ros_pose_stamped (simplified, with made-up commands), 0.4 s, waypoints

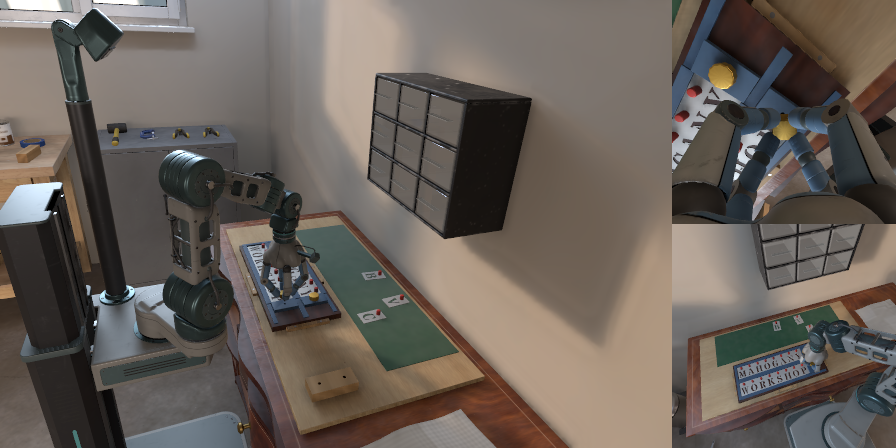R 368 -8 85, 0 -1 -100, -99 14 0, 21, tips 0 -19 157, 20 0 157, 0 21 158, -20 0 158. Base. Camera 91 -989 775, 36 83 -43, 93 -37 4
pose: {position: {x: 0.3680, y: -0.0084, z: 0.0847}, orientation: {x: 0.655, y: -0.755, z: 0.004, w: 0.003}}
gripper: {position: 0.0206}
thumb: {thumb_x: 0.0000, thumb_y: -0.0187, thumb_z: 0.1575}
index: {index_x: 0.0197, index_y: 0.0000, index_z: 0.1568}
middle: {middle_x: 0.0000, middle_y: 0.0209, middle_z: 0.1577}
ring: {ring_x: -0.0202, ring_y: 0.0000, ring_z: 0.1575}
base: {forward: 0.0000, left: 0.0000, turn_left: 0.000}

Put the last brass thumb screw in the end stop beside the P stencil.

pose: {position: {x: 0.3679, y: -0.0073, z: 0.0817}, orientation: {x: 0.655, y: -0.755, z: 0.001, w: 0.000}}
gripper: {position: 0.0058}
thumb: {thumb_x: 0.0000, thumb_y: -0.0079, thumb_z: 0.1525}
index: {index_x: 0.0059, index_y: 0.0000, index_z: 0.1500}
middle: {middle_x: -0.0010, middle_y: 0.0052, middle_z: 0.1505}
ring: {ring_x: -0.0044, ring_y: 0.0000, ring_z: 0.1496}
